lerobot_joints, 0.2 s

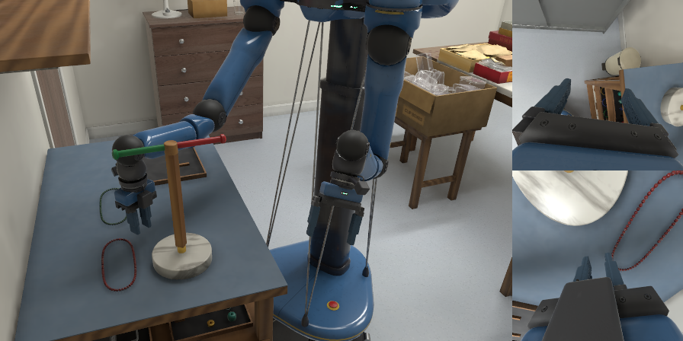R joints -7 47 54 0 -101 -85, 686 -140 52, 0 0 -100, 100 4 0, 28. L joints 12 -5 136 0 -101 -150, 450 296 90, 49 10 -87, 61 -75 25, 94. Torso joints 624. Base. Camera 1244 710 777, -67 -55 -50, -63 78 0
{"right_j1.pos": -7.1, "right_j2.pos": 47.4, "right_j3.pos": 53.9, "right_j4.pos": 0.2, "right_j5.pos": -101.2, "right_j6.pos": -85.3, "right_grip.pos": 30, "left_j1.pos": 12.4, "left_j2.pos": -5.4, "left_j3.pos": 136.4, "left_j4.pos": 0.3, "left_j5.pos": -100.9, "left_j6.pos": -149.9, "left_grip.pos": 100, "t1.pos": 624.1, "forward.pos": 0.0, "left.pos": 0.0, "turn_left.pos": 0.0}

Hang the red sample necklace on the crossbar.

{"right_j1.pos": -7.1, "right_j2.pos": 47.4, "right_j3.pos": 54.5, "right_j4.pos": 0.2, "right_j5.pos": -101.9, "right_j6.pos": -85.3, "right_grip.pos": 30, "left_j1.pos": 12.5, "left_j2.pos": -5.2, "left_j3.pos": 136.7, "left_j4.pos": 0.3, "left_j5.pos": -101.5, "left_j6.pos": -149.9, "left_grip.pos": 100, "t1.pos": 616.3, "forward.pos": 0.2, "left.pos": 0.0, "turn_left.pos": 0.0}
